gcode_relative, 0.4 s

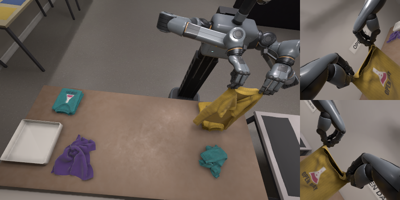R 534 -60 551, 43 -1 -90, 83 40 39, 0, tips 16 47 120, 24 53 123, 6 58 125, -13 51 121. L 533 89 549, 42 -2 -91, -81 43 -39, 0, tips 16 -44 122, 24 -57 125, 6 -56 125, -13 -49 121. Base. Camera 1008 -435 1085, -50 -2 -87, -17 98 7

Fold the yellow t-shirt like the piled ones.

T1 G91 G1 X-0.3 Y-1.1 Z0.0
T2 G91 G1 X-0.3 Y-1.0 Z-0.4 A-0.1 B0.0 C-0.5 S0.0
M100 (base) 5.2 -0.4 -10.2
